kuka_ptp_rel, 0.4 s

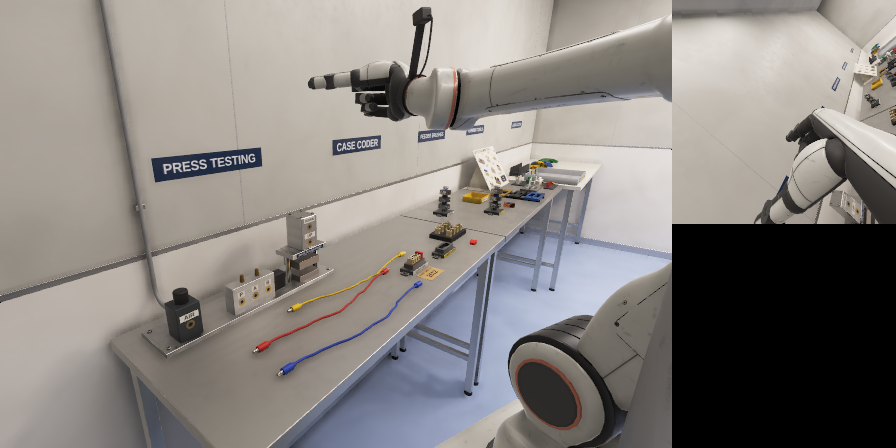R joints 3 -35 131 6 -14 85, 585 27 590, 83 56 3, 55 -82 15, 97, tips 21 -16 175, 22 143 178, 9 62 106, -14 57 94, -30 56 85. Torso joints 498. Base. Camera -103 411 529, 84 -46 -30, -48 -88 -1

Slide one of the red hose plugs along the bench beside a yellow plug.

PTP_REL {A1 -0.01, A2 -0.01, A3 0.00, A4 0.08, A5 0.01, A6 -0.07}
GRIP(97.1)
SET_base({forward -11.3, left 26.9, turn_left -1.39})
